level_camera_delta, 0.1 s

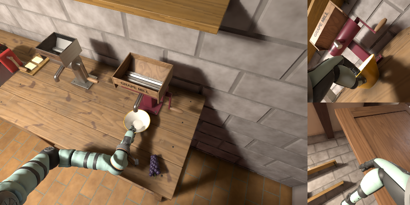R -37 277 -186, -17 5 98, 89 -42 17, 81, tips 13 -10 103, 18 89 104, 3 90 105. L -116 860 375, 15 77 63, -18 64 -74, 3, tips 14 -33 104, 14 -48 105, 4 -49 105. Camera 908, -1 84 55, 100 2 0

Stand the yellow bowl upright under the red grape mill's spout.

R500500500 L499495497500500500503t500501500i499498499m500498500
